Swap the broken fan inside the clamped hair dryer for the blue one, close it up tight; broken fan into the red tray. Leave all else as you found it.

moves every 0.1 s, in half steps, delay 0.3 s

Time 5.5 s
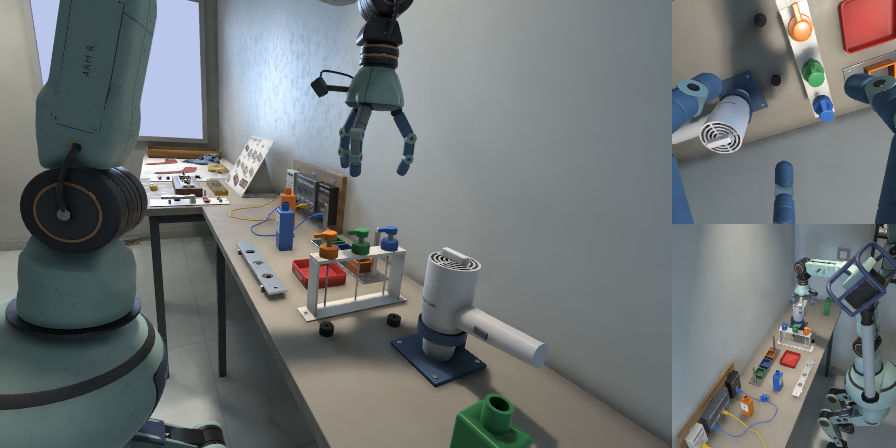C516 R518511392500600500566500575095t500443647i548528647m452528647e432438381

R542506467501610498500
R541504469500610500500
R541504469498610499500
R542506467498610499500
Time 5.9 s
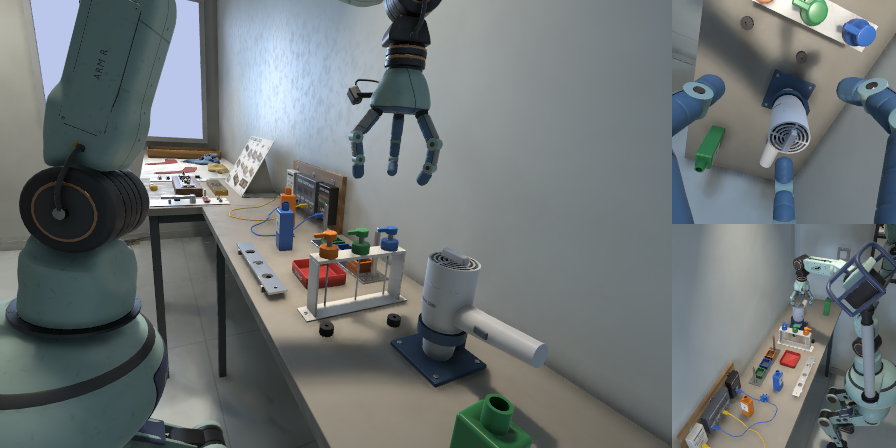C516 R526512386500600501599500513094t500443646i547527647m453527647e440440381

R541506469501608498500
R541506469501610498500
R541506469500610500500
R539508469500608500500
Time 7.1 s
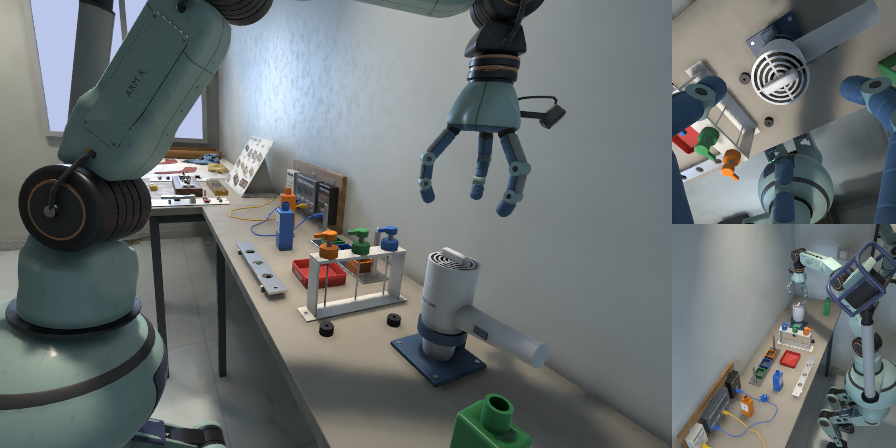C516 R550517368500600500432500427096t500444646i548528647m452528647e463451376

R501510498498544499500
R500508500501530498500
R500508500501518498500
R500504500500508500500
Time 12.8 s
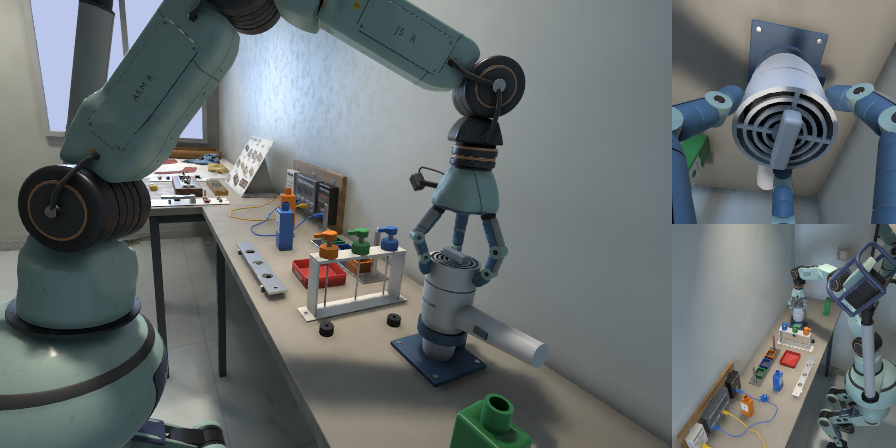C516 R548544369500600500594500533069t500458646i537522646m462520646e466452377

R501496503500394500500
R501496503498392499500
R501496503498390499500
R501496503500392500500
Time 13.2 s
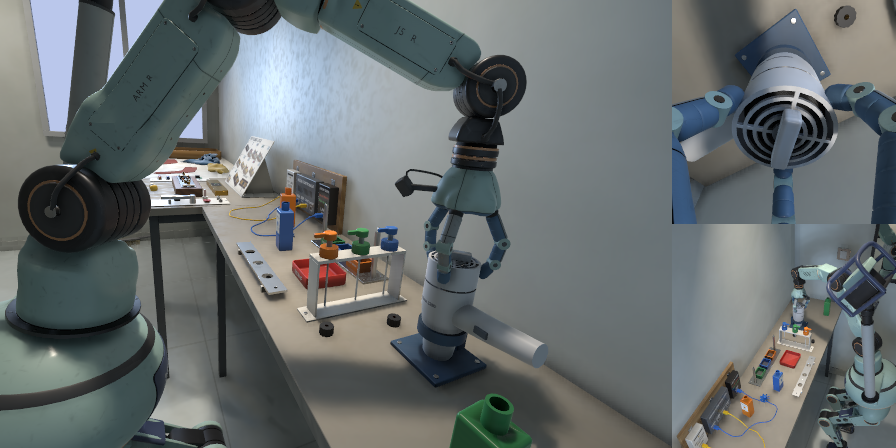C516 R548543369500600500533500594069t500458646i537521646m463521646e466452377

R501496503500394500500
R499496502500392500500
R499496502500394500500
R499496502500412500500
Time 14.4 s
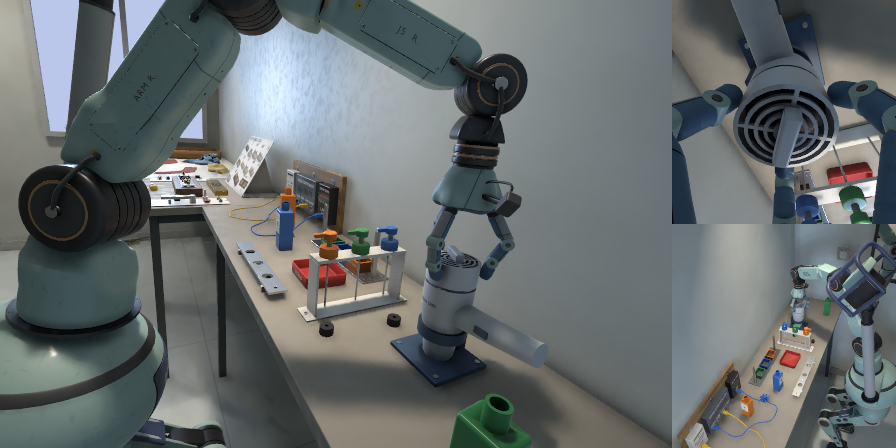C516 R549543369500600500406500535075t500455646i541522647m461523646e466452377

R500500500500504500500i500501500
R500500500500524500500
R500500500500548500500
R500500500500570500500
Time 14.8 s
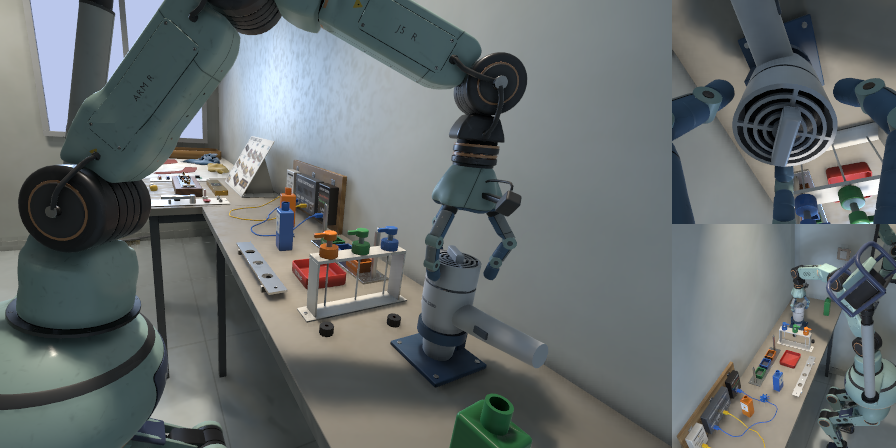C516 R548543369500600500407500536085t500449646i544525647m457525646e466452377

R500500500500586500500
R500500500500594500500
R500500500500596500500
R500500500500594500500
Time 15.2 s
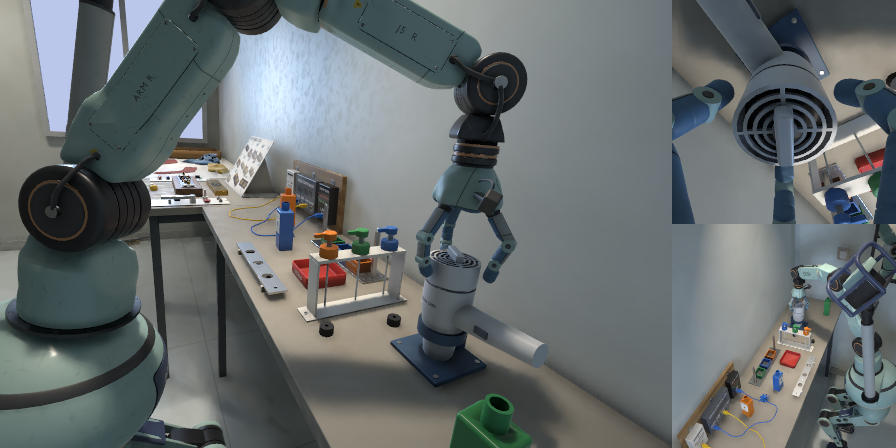C516 R548543369500600500429500570085t500449646i544525647m457525646e466452377

R500500500500594500500
R500500500500594500500
R500500500500594500500
R500500500500594500500
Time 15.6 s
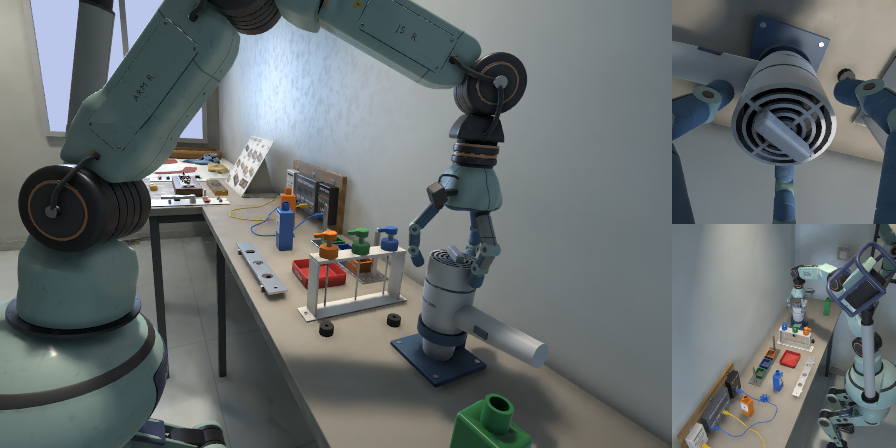C516 R548543369500600500493500600085t500449646i544525647m457525646e466452377

R500500500500594500500
R500500500500594500500
R500500500500592500500
R500500500500580500500
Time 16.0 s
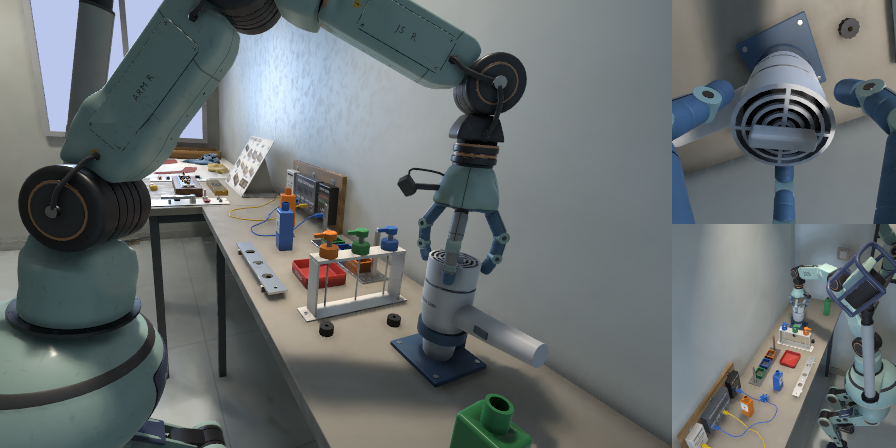C516 R548543369500600500560500580085t500449646i544525647m457525646e466452377

R500500500500560500500t500505500i496498500m504497500
R500500500500534500500
R500500500500512500500t500505500i496498500m504497500
Rt500505500i496497500m504498500
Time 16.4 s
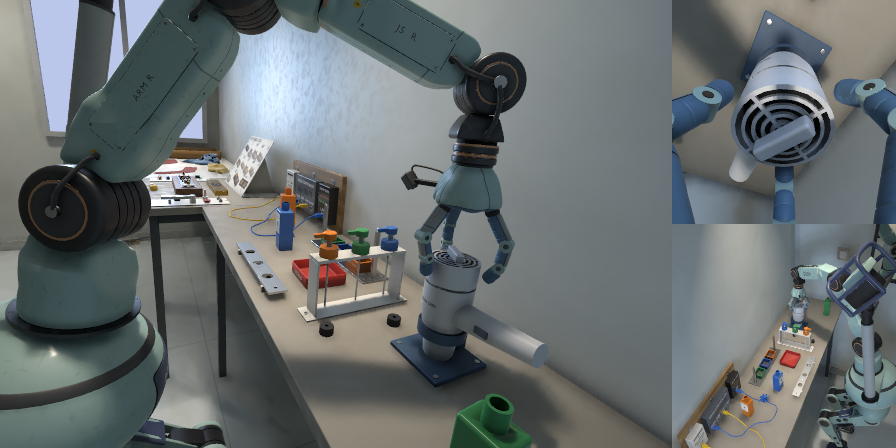C516 R548543369500600500597500524084t500450646i544525647m457525646e466452377

Rt500505500i496497500m504498500
Rt500499500i496497500m501500500
Rt500501500i499499500m501499500
Rt500516497i480489495m520488495
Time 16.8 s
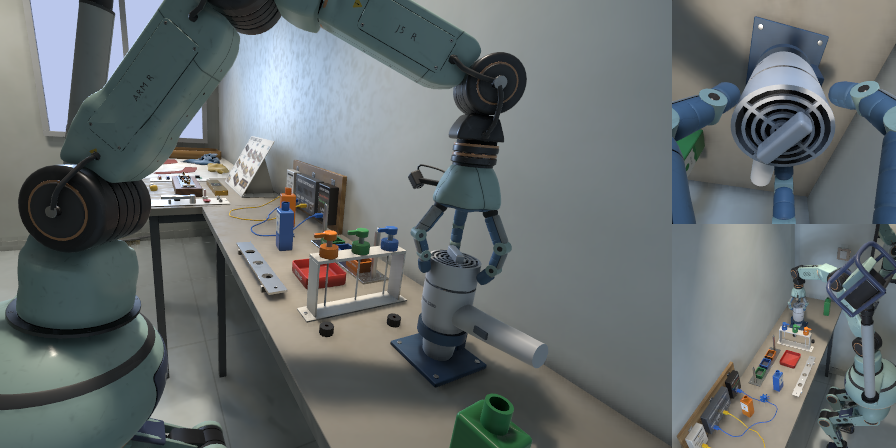C516 R548543369500600500598500519074t500455646i539522647m461523646e466452377

Rt500532490i463479484m538478484
Rt500542483i453473472m548472472
R500500500500496500500
R502500501500476500500
R502500501500452500500t500539484
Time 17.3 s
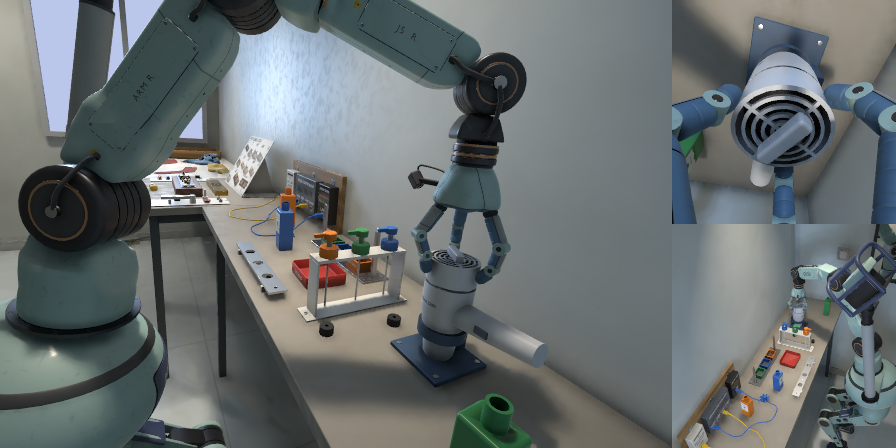C516 R548543369500600500598500519069t500457646i537521646m463521646e466452377

R502500501500428500500
R502500501500412500500
R502500501500406500500
R502500501500404500500
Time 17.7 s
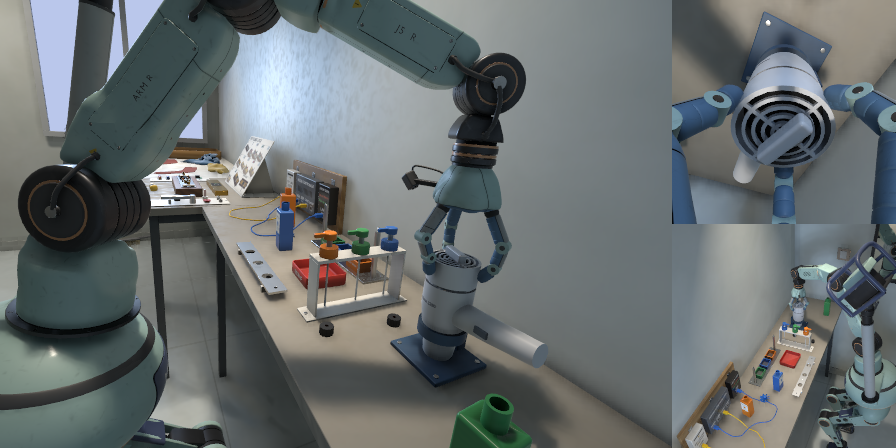C516 R548543370500600500587500550069t500457646i536521646m463521646e466452377

R502500501500404500500
R502500501500404500500
R502500501500404500500
R502500501499404502500
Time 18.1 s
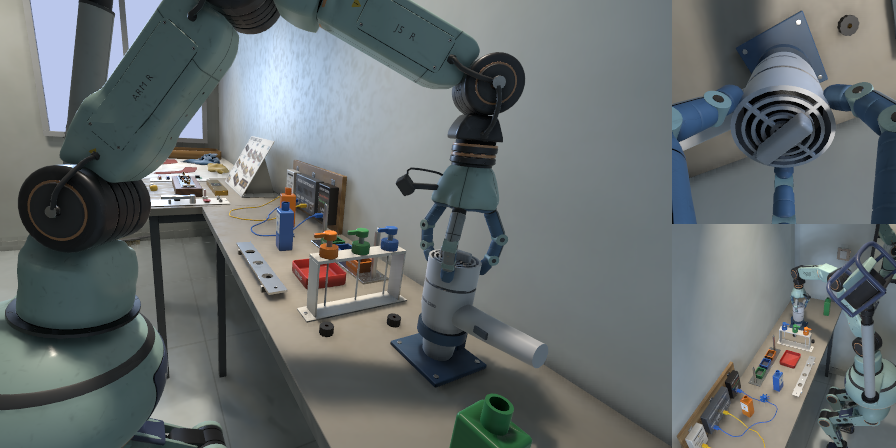C516 R548543369500600500524500597069t500457646i537521646m463521646e465452377

R502500501499404502500
R502500501500404500500
R502500501500404500500
R502500501500406500500
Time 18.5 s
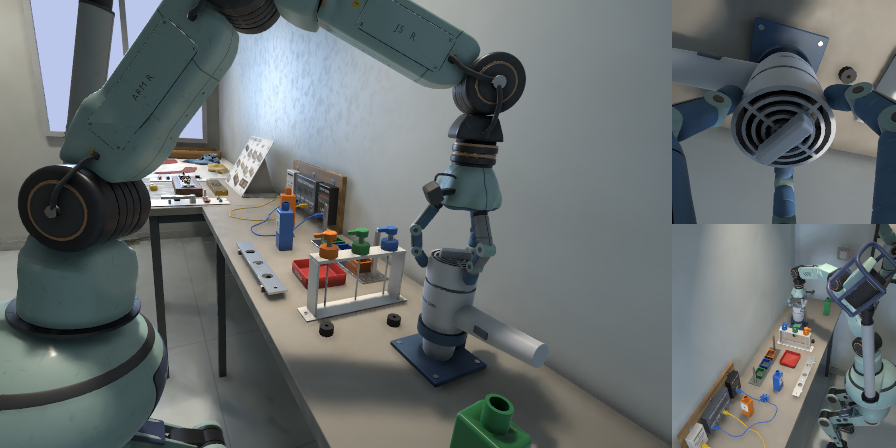C516 R548543369500600500463500593069t500457646i537521646m463522646e466452377

R501500503500420500500
R501498503500438500500
R502494501500466500500
R502492501
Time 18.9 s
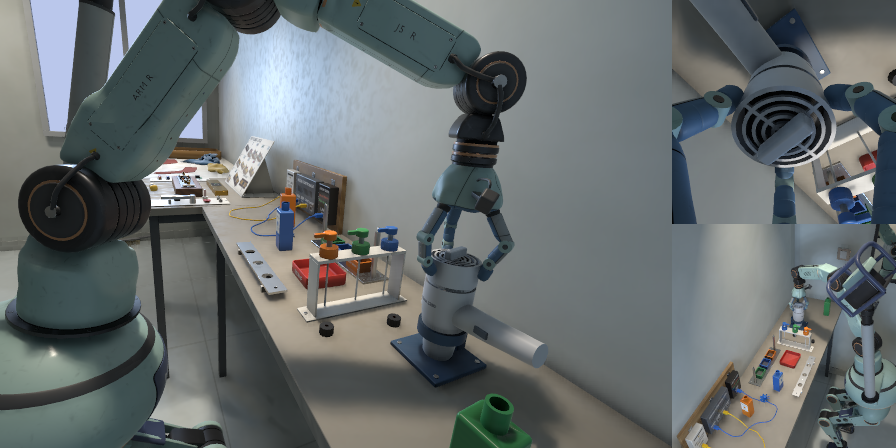C516 R548542369500600500413500549069t500458646i537521646m463522646e465452377

hold
hold
R499498502500500500500
hold
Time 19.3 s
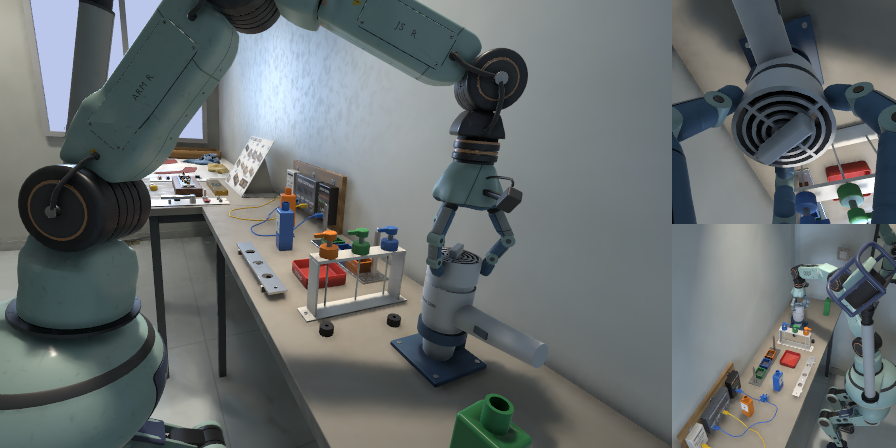C516 R548541369500600500406500535069t500458646i537521646m463522646e465452377

R500498500i453475473m546471472
R502492501
R502482501
R500468500
R495458496
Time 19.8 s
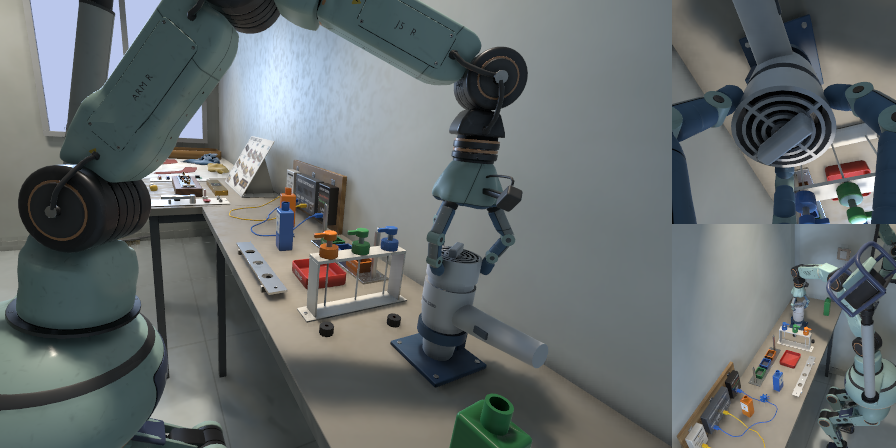C516 R548541369500600500406500535069t500458646i537521646m463522646e465452377

R482460477500502500500
R466468455500506500500
R452482434500514500500
R442494420499522502500
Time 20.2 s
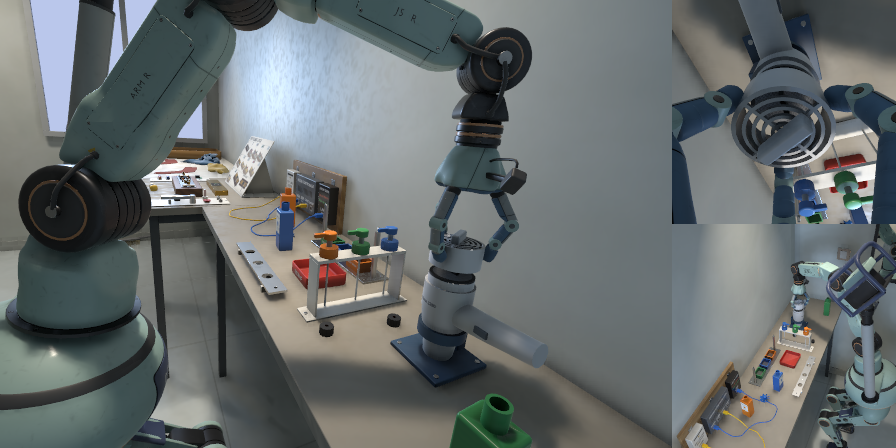C516 R548534369500600500406500535069t500458646i536521646m463521646e462450376

R438502417499528502500
R438510419500534500500
R445534428498536499500
R456562442497534501500
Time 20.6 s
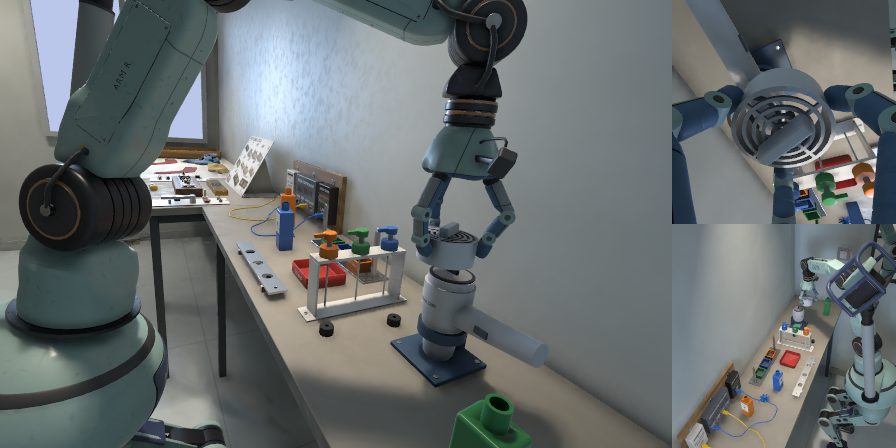C516 R537530354500600501412500547069t500458646i536521646m463521646e453445373

R474584464499532502500
R490598484499532502500
R499604496500524500500
R500604500498514499500
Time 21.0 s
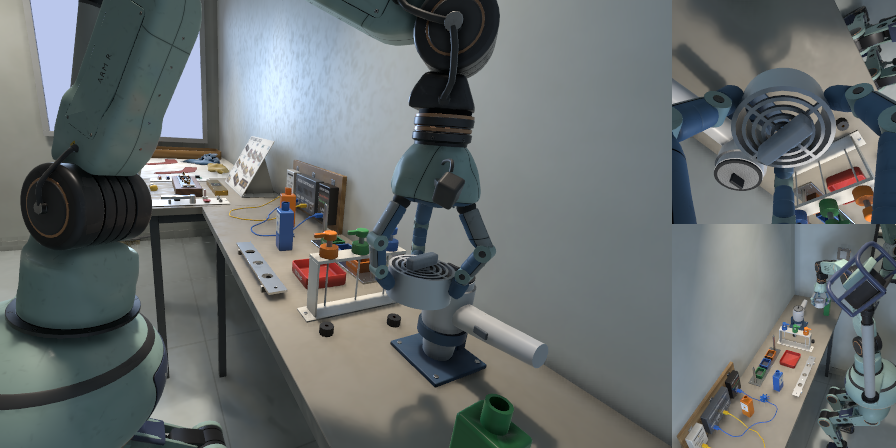C516 R526540339500600500427500568069t500458646i536521646m463521646e452444371

R500596500498506499500
R499584502
R499564502
R500544500
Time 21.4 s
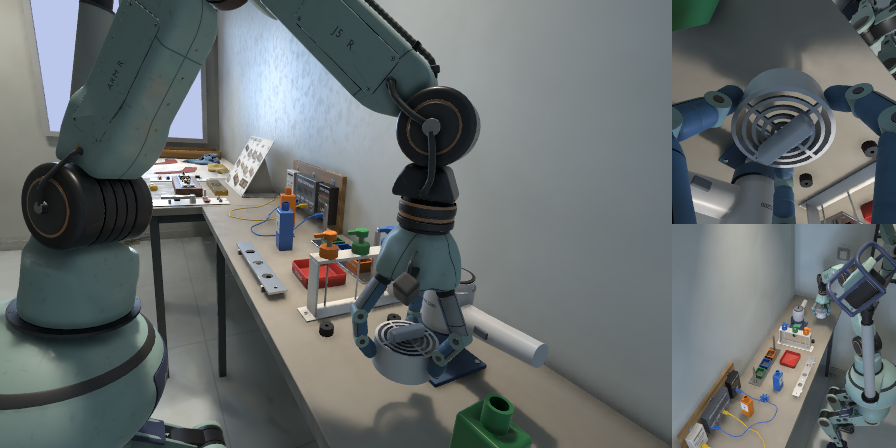C516 R525563338500600500438500579069t500458646i536521646m463521646e462450367

R502528501
R500520500t500530490i463479483m538477482
R500510500t500511498i486492497m514491497
Rt500499500i501500500m499500500
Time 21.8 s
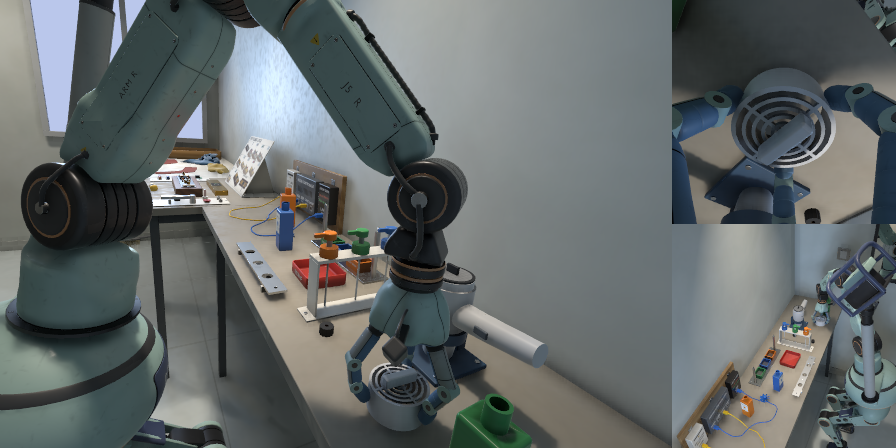C516 R525576338500600500439500579069t500458646i536521646m463521646e467454366

Rt500497500i502502500m498501500
Rt500496500i504502500m496502500
Rt500492500i508505500m493504500
Rt500492500
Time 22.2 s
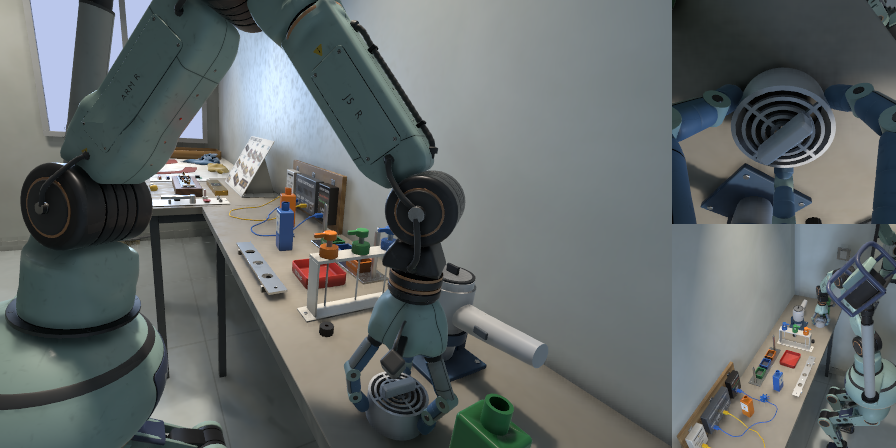C516 R525577338500600500439500579073t500456646i538522646m461522646e468454365

Rt500496500i504502500m497502500
Rt500499501
hold
hold
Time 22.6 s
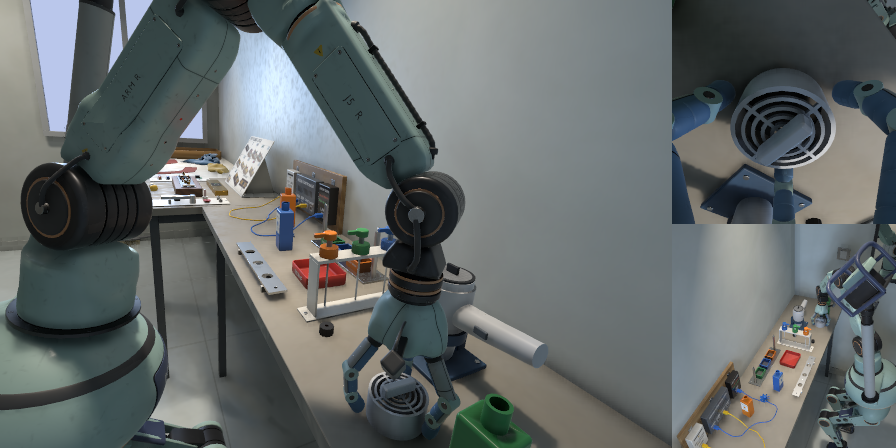C516 R525578338500600500439500579088t500448646i545526646m455526646e468454365

hold
R500490500
R500478500
R498462499
R498448499
R500438500
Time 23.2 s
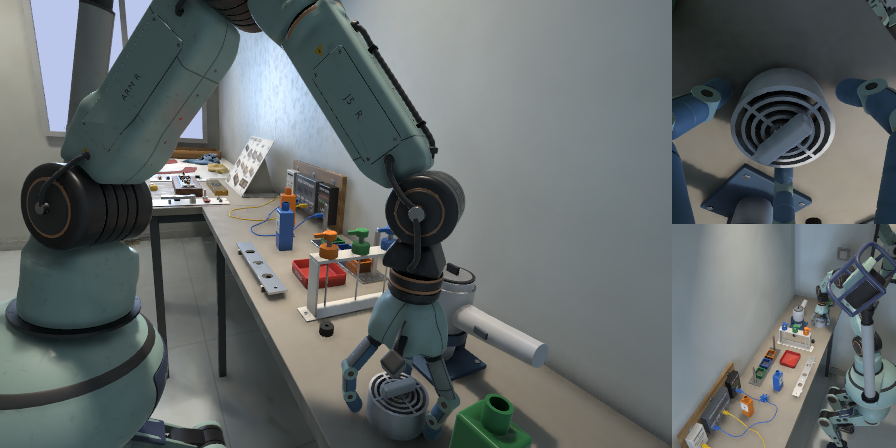C516 R525576338500600500439500579089t500448647i545526646m455526646e467453366

R502428501t500506500i495497500m505497500
R500416500t500512500i489494500m511494500
R500406500t500512500m511494500
R501402503t500512500i490494500m510494500
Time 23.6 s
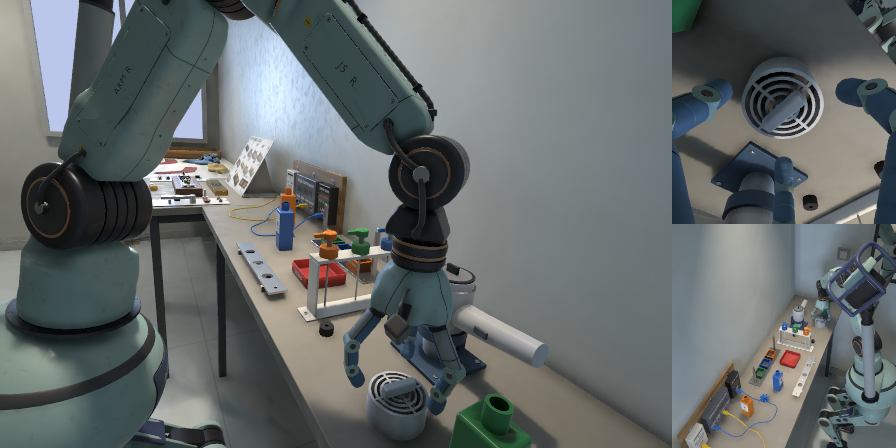C516 R525564338500600500438500579088t500448647i545526646m455526646e460449368

R506402508500502500500t500512500i490494500m510494500
R516410522500506500500t500513500i490494500m510494500
R528420538501508503500t500513500i490494500m510494500
R541438555501508503500t500512500i490494500m510494500
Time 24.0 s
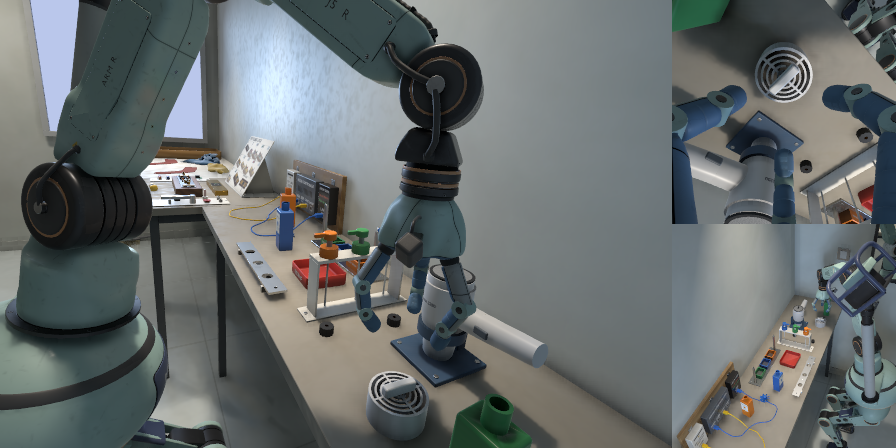C516 R525543339500600500439500579061t500462647i534520647m466519646e451444371

R552462567500508500500t500506500i490494500m510495500
R558482575500508500500t500505500i496497500m504498500
R559496578500508500500t500501500i498499500m502499500
R553504570501508498500t500506498i496498498m504498498
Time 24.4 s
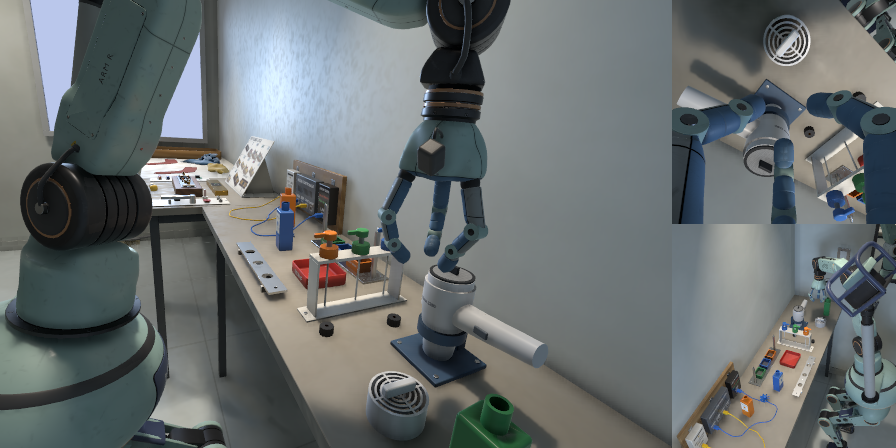C516 R534527350500600500444500583030t500479647i521512647m480512647e452444374

R544508560503508499500t500501500i499500500m501500500
R532512544503506499500t500504498i495497498m505497498
R522514528501504498500t500498501i500500501m500500501
R510514514
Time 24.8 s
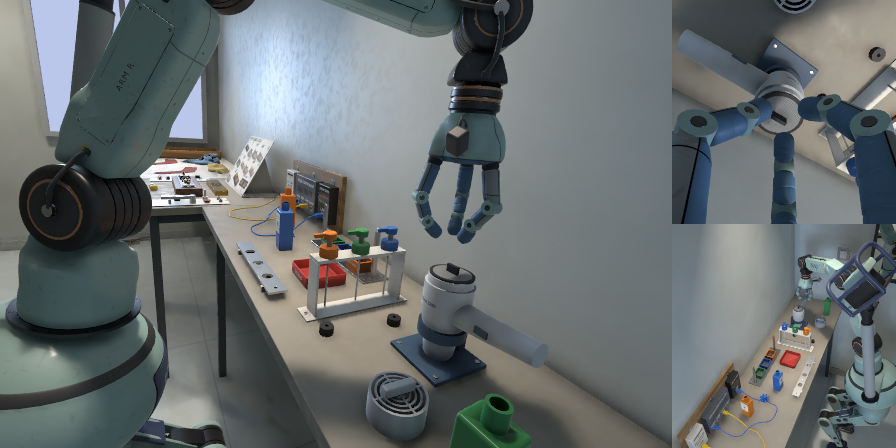C516 R545527365500600500449500586021t500483646i517510646m483510646e460449376

R503514505502502501500
R500510500t500499500
R501504498500500500500
R500500500
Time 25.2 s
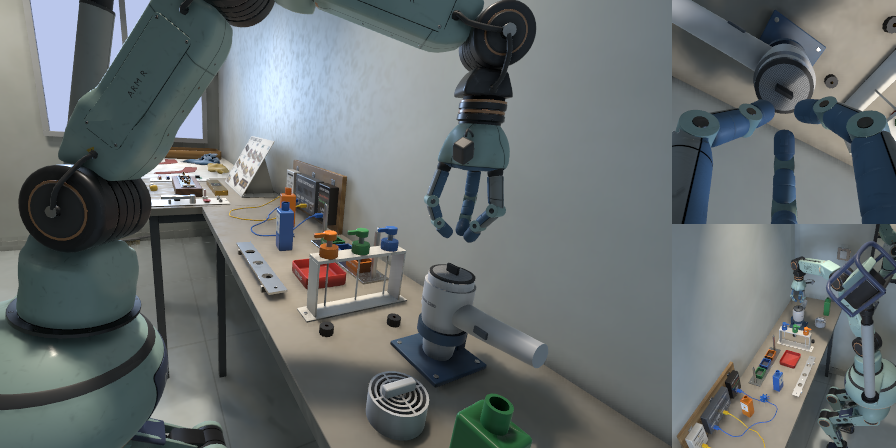C516 R548530370500600500451500587021t500482647i516509646m484510646e463450377

hold
R500502500
R503510497500502500500
R504522493500504500500
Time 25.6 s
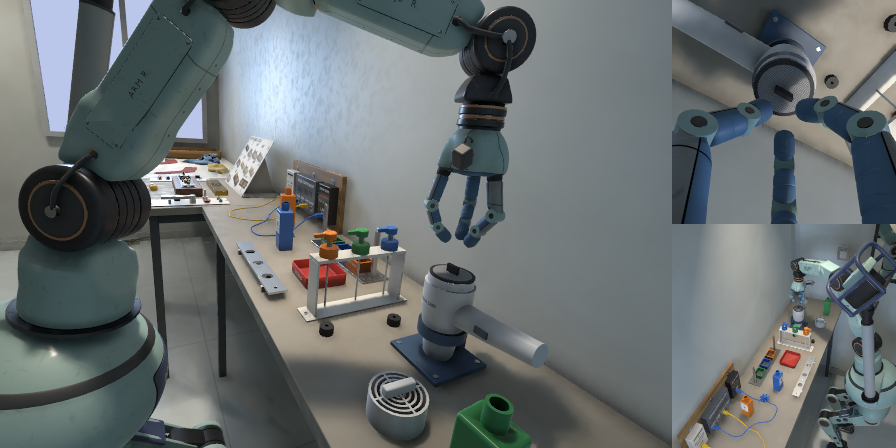C516 R548530370500600500451500587022t500481647i517510647m484510647e463451377

R505534491500504500500
R504538493500504500500
R504534495500506500500
R501528498
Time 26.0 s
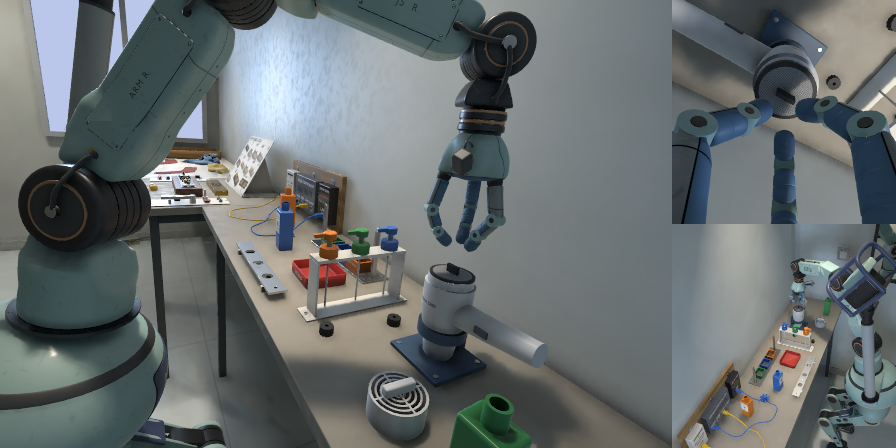C516 R549535368500600500453500588022t500481647i517510647m484510647e465452377

R500522500
R500516500
hold
hold
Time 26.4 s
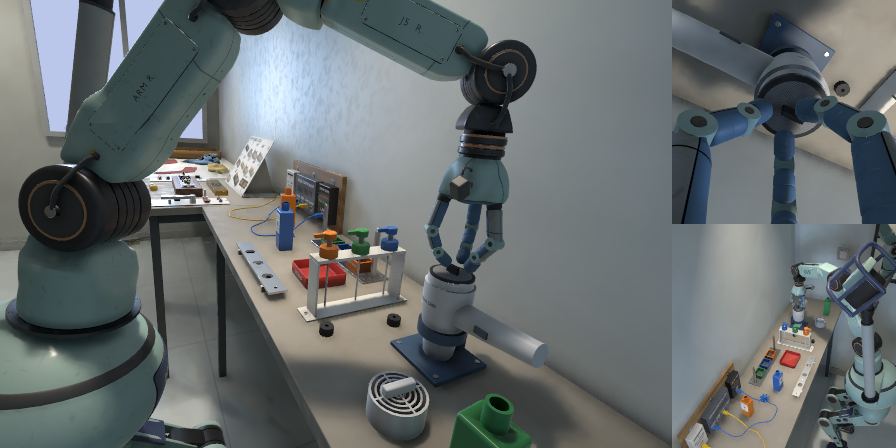C516 R550541368500600500455500589022t500481647i517510647m484510647e466453376

R500500500t500505500i496497500m504497500
hold
Rt500505500i495497500m504497500
Rt500505500i495497500m505497500
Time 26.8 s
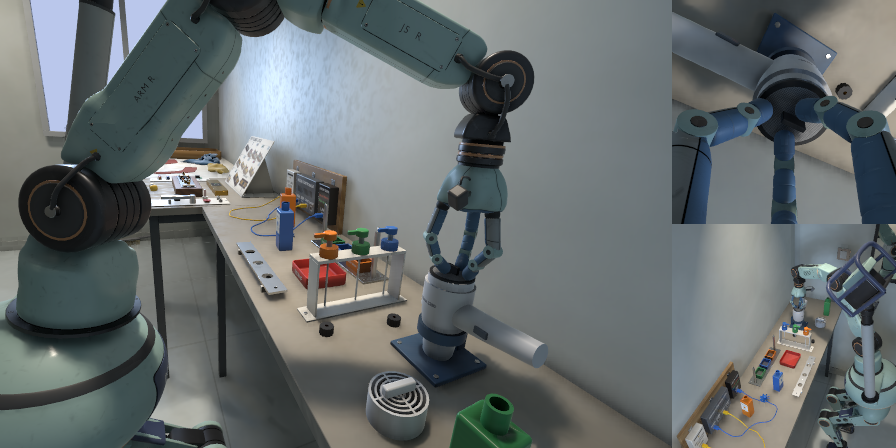C516 R550542368500600500455500589022t500481647i516510647m484510647e467453376

Rt500505500i495497500m505498500
Rt500505500i495497500m505497500
Rt500505500i495497500m505497500
Rt500502500i498499499m501499499
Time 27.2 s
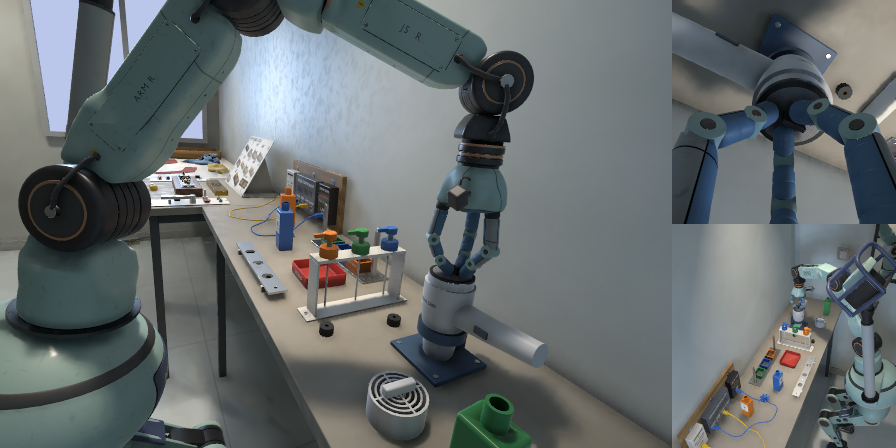C516 R550543368500600500455500589009t500488647i511506647m489506647e467453376

Rt500504498i493496496m506497496
Rt500508495i488494492m512494492
Rt500511493i485492490m515492490
R500492500t500510494m514492491
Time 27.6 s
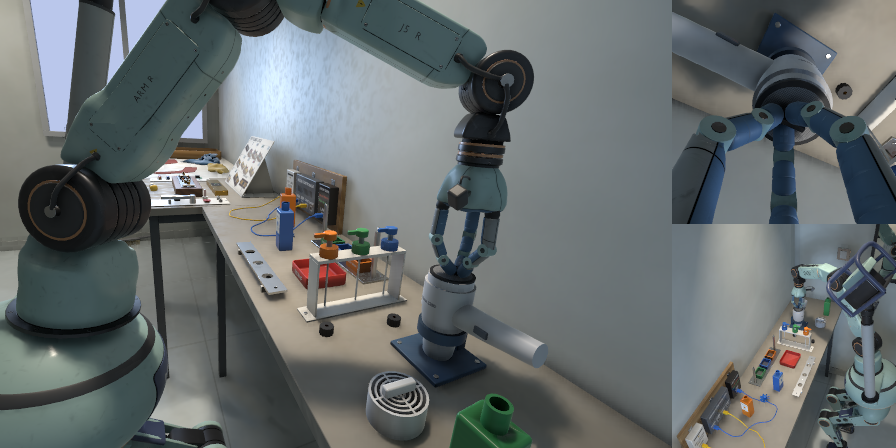C516 R550542368500600500455500589004t500491647i509505648m491505647e467453376

R500484500
R500476500
R500470500m514493492
R500468500
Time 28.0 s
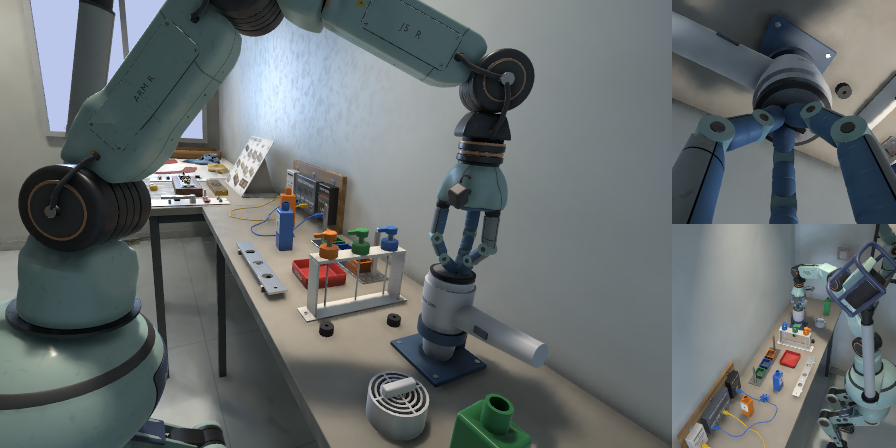C516 R550541368500600500455500589001t500492646i508504646m492504646e466453376

R500472500
R500484500
hold
hold
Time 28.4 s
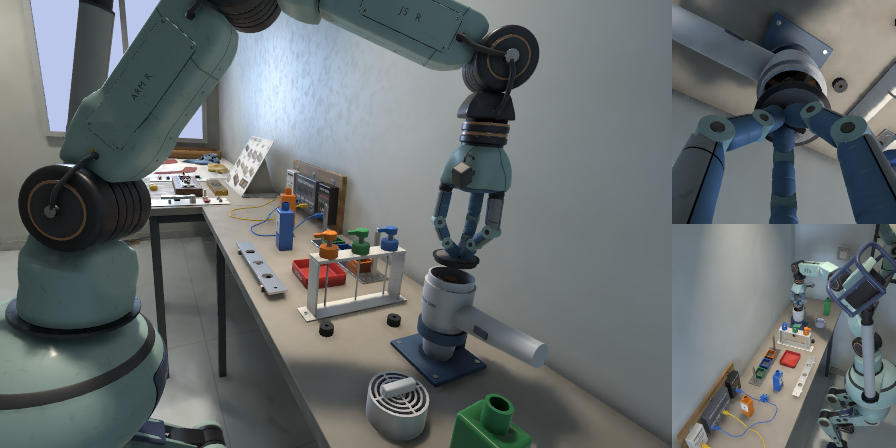C516 R550534368500600500455500589001t500492646i508504646m492504646e465452376

R490492499
R474484496500502500500
R450484492500508500500
R426490489500518500500
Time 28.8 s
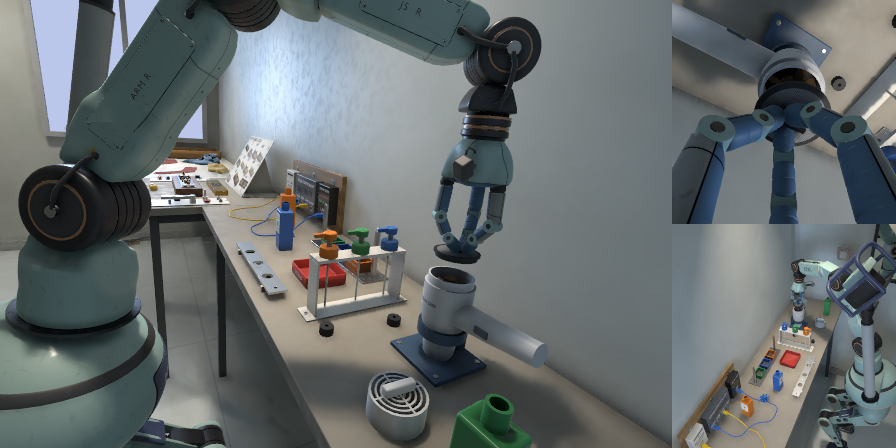C516 R549533367500600500455500589001t500492646i508504646m492504646e464451376

R410496486500534500500
R402500483500546500500
R402506483500552500500
R406518485499554502500
